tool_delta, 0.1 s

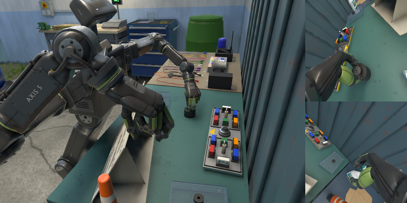R -26 278 368, 0 100 0, 100 0 -5, 35, tips 15 22 124, 24 72 125, 7 72 125, -10 40 66, -22 39 60. L 177 604 1031, 0 100 0, -19 0 98, 29, tips 16 -25 124, 24 -68 125, 6 -70 125, -10 -43 56, -22 -41 51. Base. Camera 660, -2 48 88, 100 5 0

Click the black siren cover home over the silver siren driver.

R500500500500500500501t500499500i500500500m500500500r500500500l500500500 L500499496500500500485t501483495i499507499m500510497r500500500l500500500 B500500500
